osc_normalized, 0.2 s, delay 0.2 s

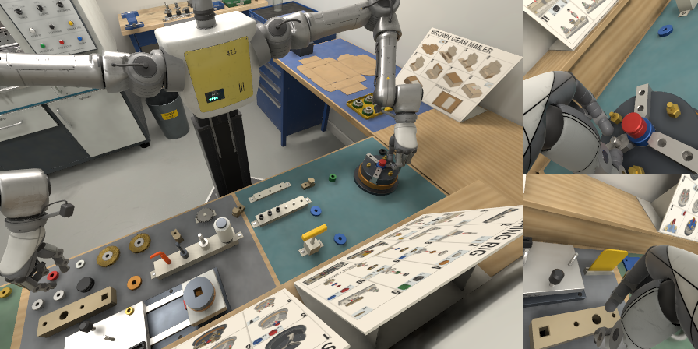R 474 -614 170, 0 1 -100, 71 -70 0, 10, tips 16 33 135, 17 71 136, 7 47 81, -11 43 71. L 579 420 86, 5 -5 -100, -84 54 -7, 8, tips 17 -34 123, 18 -69 124, 7 -47 79, -11 -43 71. Camera 897 -240 732, -60 27 -75, 47 88 -6

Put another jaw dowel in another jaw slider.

[0.000, 0.000, 0.000, 0.000, 0.000, 0.000, 0.80, 0.000, 0.000, 0.000, 0.000, 0.000, 0.000, 0.000, 0.000, 0.000, 0.000, 0.000, 0.000, -0.001, -0.001, 0.049, 0.000, 0.000, 0.000, 0.84, 0.000, 0.000, 0.000, 0.000, 0.000, 0.000, 0.000, 0.000, 0.000, 0.000, 0.000, 0.000]
